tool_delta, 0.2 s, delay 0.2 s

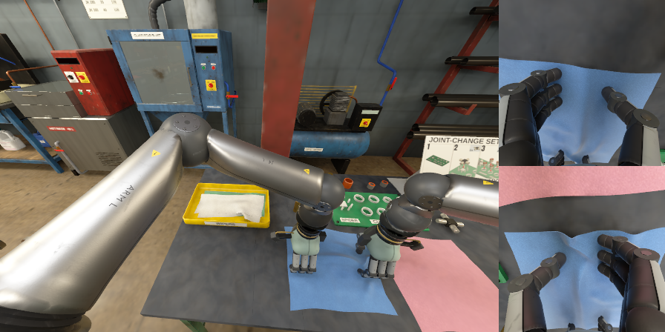R 361 554 235, 0 100 -1, -7 -1 -100, 43, tips 0 -31 144, 23 29 146, 0 29 147, -23 30 146. L 156 553 253, 1 100 2, 6 -2 100, 55, tips 0 37 145, 23 -35 146, 0 -36 146, -23 -36 147. Base. Head 6 37. Camera 560, 0 61 79, 100 0 0

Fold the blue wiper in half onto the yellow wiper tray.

R500500501500500500476t500513500i500487500m500487500r500487500 L500500501500500500475t500486500i500513500m500514500r500513500 B500500500
